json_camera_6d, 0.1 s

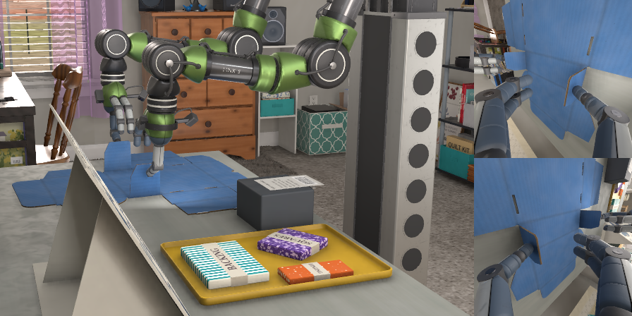R -276 -51 1741, 23 87 -43, 32 -49 -81, 63, tips 0 -40 146, 12 40 147, -12 40 147. L -193 -5 1557, -31 58 76, 28 81 -51, 62, tips 0 39 145, 12 -39 147, -12 -39 147. Base. Camera 454, 1 -97 -24
{"right": {"position": [-0.276, -0.051, 1.741], "rotation": [0.919, -0.053, 0.390, 0.317, -0.489, -0.813], "gripper": 0.063, "thumb": [0.000, -0.040, 0.146], "index": [0.012, 0.040, 0.147], "middle": [-0.012, 0.040, 0.147]}, "left": {"position": [-0.193, -0.005, 1.557], "rotation": [0.910, -0.055, 0.410, 0.279, 0.814, -0.510], "gripper": 0.062, "thumb": [0.000, 0.039, 0.145], "index": [0.012, -0.039, 0.147], "middle": [-0.012, -0.039, 0.147]}, "base": [0.000, 0.000, 0.000]}

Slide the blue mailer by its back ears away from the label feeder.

{"right": {"position": [-0.276, -0.045, 1.744], "rotation": [0.918, -0.018, 0.395, 0.359, -0.383, -0.851], "gripper": 0.047, "thumb": [0.000, -0.037, 0.146], "index": [0.012, 0.037, 0.147], "middle": [-0.012, 0.037, 0.147]}, "left": {"position": [-0.194, 0.001, 1.558], "rotation": [0.908, -0.028, 0.418, 0.300, 0.740, -0.601], "gripper": 0.046, "thumb": [0.000, 0.036, 0.145], "index": [0.012, -0.036, 0.147], "middle": [-0.012, -0.036, 0.147]}, "base": [0.000, 0.000, 0.000]}
